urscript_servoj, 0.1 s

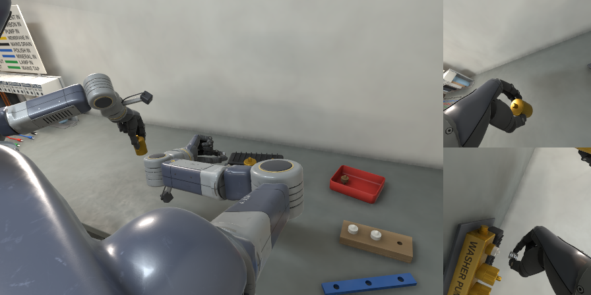R joints -12 76 -95 75 3 -84 20, 584 106 132, 75 -57 -34, 60 80 0, 6, tips 16 31 124, 16 59 126, 7 44 67, -10 42 60, -21 40 54. L joints 70 94 -80 108 62 -87 72, 490 350 178, 0 -1 -100, -82 -57 0, 30, tips 16 -25 124, 24 -70 125, 6 -71 125, -10 -43 56, -22 -41 51. Torso joints 589. Base. Camera -1 -334 594, 69 51 -51, 54 -84 -11
servoj([-0.2044, 1.3276, -1.6612, 1.3015, 0.0473, -1.4666, 0.3472]) # right
rq_move(240) # right
set_thumb([0.016, 0.031, 0.124]) # right
set_index([0.016, 0.059, 0.126]) # right
set_middle([0.007, 0.044, 0.067]) # right
set_ring([-0.010, 0.042, 0.060]) # right
set_little([-0.021, 0.040, 0.054]) # right
servoj([1.2198, 1.6378, -1.3952, 1.8793, 1.0749, -1.5118, 1.2539]) # left
rq_move(174) # left
set_thumb([0.016, -0.025, 0.124]) # left
set_index([0.024, -0.070, 0.125]) # left
set_middle([0.006, -0.071, 0.125]) # left
set_ring([-0.010, -0.043, 0.056]) # left
set_little([-0.022, -0.041, 0.051]) # left
set_torso([0.589])
set_base([0.000, 0.000, 0.0000])

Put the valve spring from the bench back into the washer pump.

servoj([-0.1883, 1.3297, -1.7176, 1.2923, 0.0239, -1.4546, 0.3641]) # right
rq_move(255) # right
set_thumb([0.016, 0.039, 0.123]) # right
set_index([0.017, 0.052, 0.124]) # right
servoj([1.2195, 1.6407, -1.3913, 1.8788, 1.0784, -1.5144, 1.2529]) # left
rq_move(213) # left
set_thumb([0.017, -0.039, 0.121]) # left
set_index([0.023, -0.062, 0.123]) # left
set_middle([0.006, -0.064, 0.123]) # left
set_little([-0.021, -0.041, 0.051]) # left
set_torso([0.588])
set_base([0.000, 0.000, 0.0003])
